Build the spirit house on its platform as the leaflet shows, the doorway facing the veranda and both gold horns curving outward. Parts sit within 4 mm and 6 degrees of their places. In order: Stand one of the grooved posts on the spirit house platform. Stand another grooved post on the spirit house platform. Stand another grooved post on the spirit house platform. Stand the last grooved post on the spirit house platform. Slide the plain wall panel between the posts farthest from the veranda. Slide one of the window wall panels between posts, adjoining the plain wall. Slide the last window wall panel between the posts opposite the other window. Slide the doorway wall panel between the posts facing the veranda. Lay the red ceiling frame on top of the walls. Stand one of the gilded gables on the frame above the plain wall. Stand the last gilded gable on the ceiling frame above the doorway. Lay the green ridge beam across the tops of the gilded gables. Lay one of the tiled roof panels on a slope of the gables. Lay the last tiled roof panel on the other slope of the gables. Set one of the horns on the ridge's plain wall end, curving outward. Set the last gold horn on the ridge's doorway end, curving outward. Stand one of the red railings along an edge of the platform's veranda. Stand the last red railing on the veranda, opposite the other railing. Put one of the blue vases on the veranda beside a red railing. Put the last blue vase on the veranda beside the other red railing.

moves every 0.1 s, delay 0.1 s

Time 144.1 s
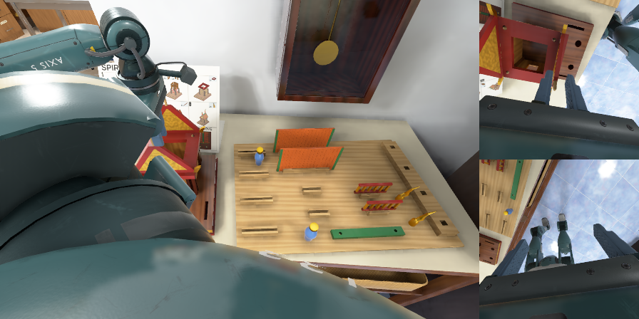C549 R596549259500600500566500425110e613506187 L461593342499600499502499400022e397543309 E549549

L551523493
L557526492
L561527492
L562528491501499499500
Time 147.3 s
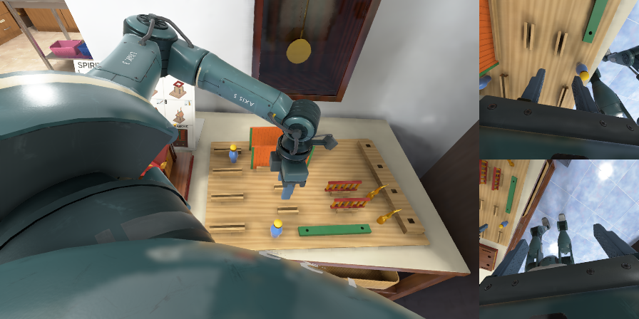C549 R596549259500600500566500425110e613506187 L529624333499600500503500400046e462545355 E549549

L522509492
L532514489
L537516488
L543519485
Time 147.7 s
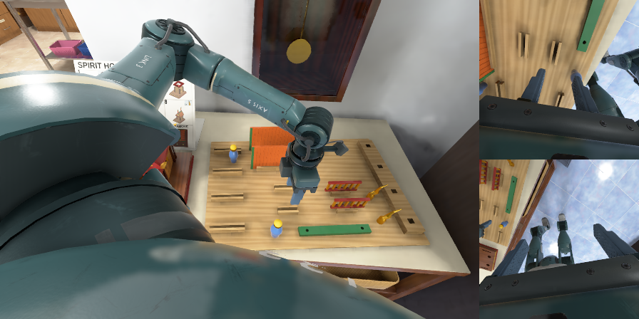C549 R596549259500600500566500425110e613506187 L538629330499600500503500400046e475549355 E549549

L548520483500499499500
L547522483
L544521485
L537521487
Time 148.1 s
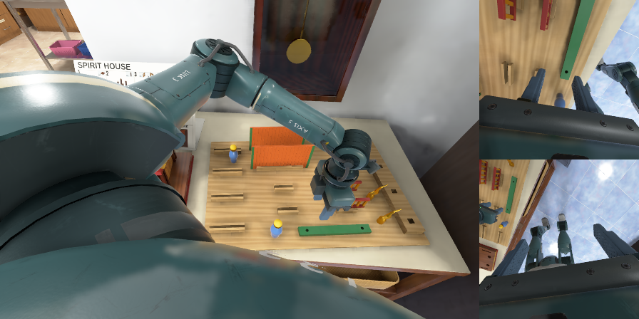C549 R596549259500600500566500425110e613506187 L557637323499600499504499400046e495556349 E549549

L531520489501500499500e531511483
L523520492
L516519495
L509519498500500499500
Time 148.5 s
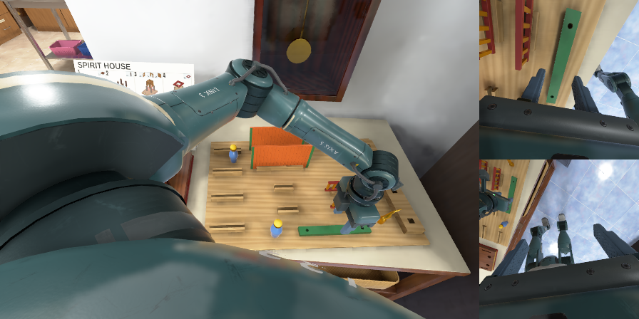C549 R596549259500600500566500425110e613506187 L569646319499600500504500400046e506561342 E549549

L504517499
L500511500
L500504500
hold
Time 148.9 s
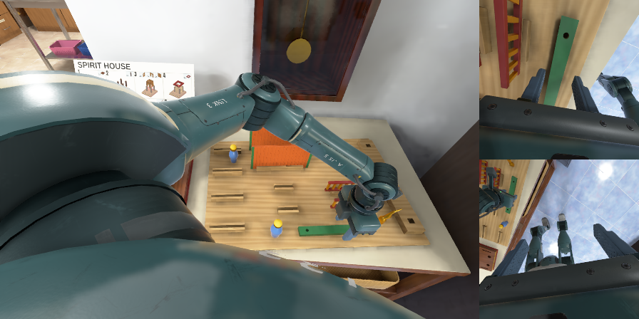C549 R596549259500600500566500425110e613506187 L571651319500600500504500400046e507564340 E549549

hold
L499506502
L499511504500500501500
L499513503
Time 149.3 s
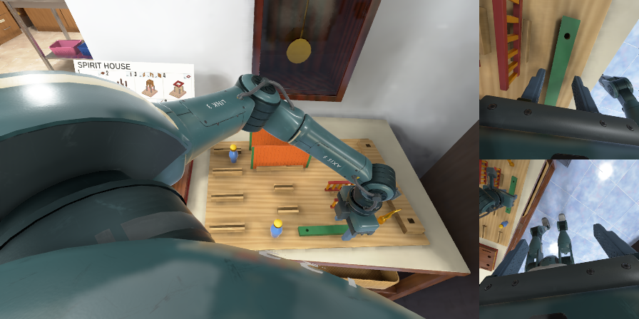C549 R596549259500600500566500425110e613506187 L571654320500600500504500400046e507565340 E549549

L501511501500500500460
L500508500500500500460
L500504500500500500460
L500501500500500500463
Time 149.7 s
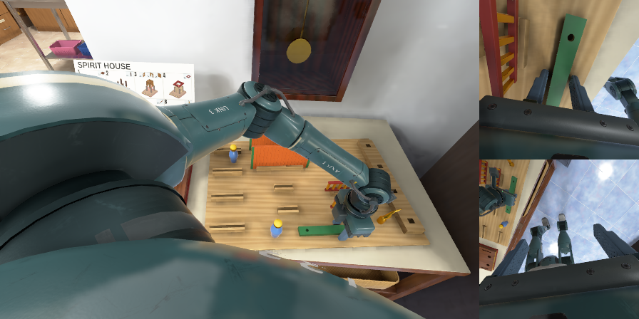C549 R596549259500600500566500425110e613506187 L571657320499600500504500400028e508567339 E549549

hold
hold
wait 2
L500493500
L500485500
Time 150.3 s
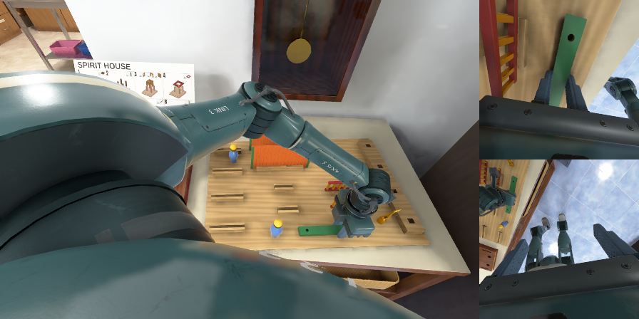C549 R596549259500600500566500425110e613506187 L570656320499600500504500400023e508567339 E549549

L500475501500498500500
L496469501500495500500
L490464504500492500500
L482463506499490500500
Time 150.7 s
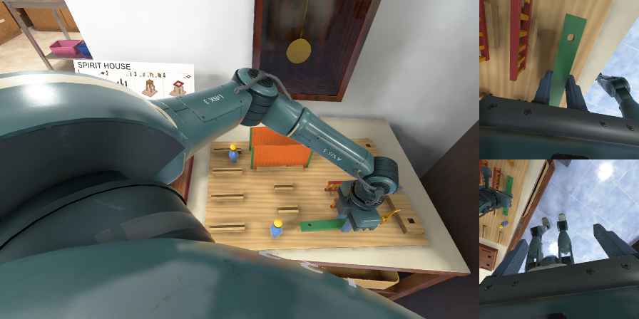C549 R596549259500600500566500425110e613506187 L569644321500600500510500401023e504560343 E549549

L473464510499488500500
L464467513500486500500
L455469516500485501500
L448472519499484501500e447478517
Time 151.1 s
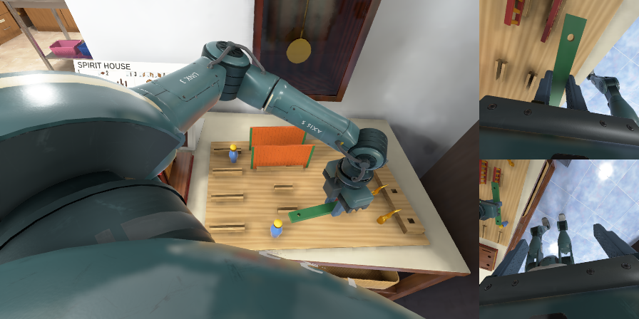C549 R596549259500600500566500425110e613506187 L554630326500600500529500404023e488552352 E549549

L444474520499483501500e440481513
L442476521500483501500e437485507
L441477521500483501500e434487501
L441477521500483500500e433487494
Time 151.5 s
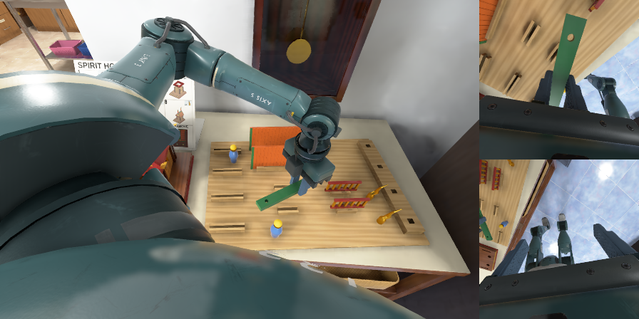C549 R596549259500600500566500425110e613506186 L531620334500600500552500414023e462545355 E549549

L440477521500483501500
L441476521500483501500
L441476521499483501500
L441476521499483500500
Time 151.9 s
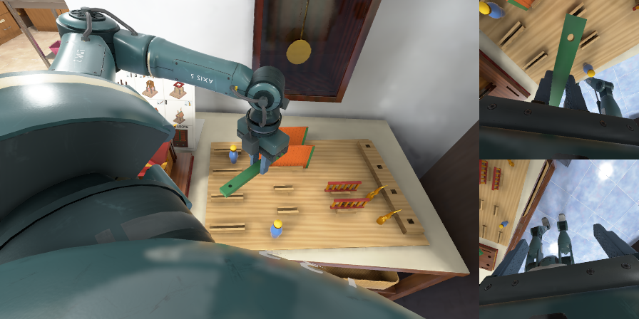C549 R596549259500600500566500425110e613506186 L507610342500600500571500430023e433542347 E549549

L441477521500483500500
L440476521500483501500e447501457
L441476521500483501500e455506456
L441476521500483501500
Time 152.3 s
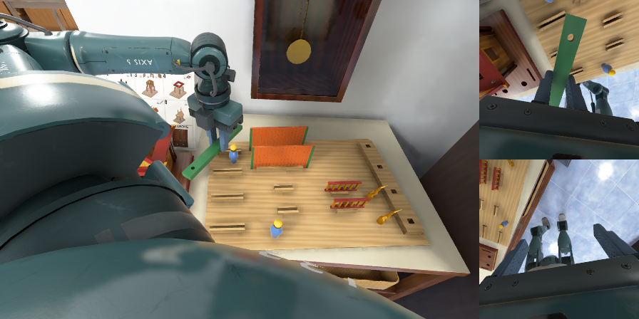C549 R596549259500600500566500424110e613506187 L482599350501600500586499449023e410541330 E549549

L441477521500483501500
L441476521500483501500
L442476521500483500500e481506467
L443477520500483500500
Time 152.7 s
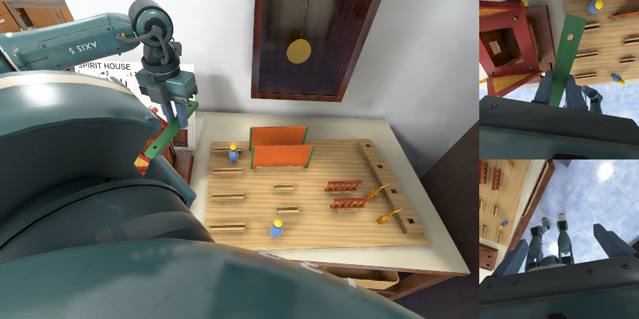C549 R596549259500600500566500425110e613506187 L458589358501600500596499472023e399544314 E549549

L447481519500485500500e490495479
Re500499500 L452484517499487501500e492485483
L458488515500488501500e494483487
L464492513500490501500
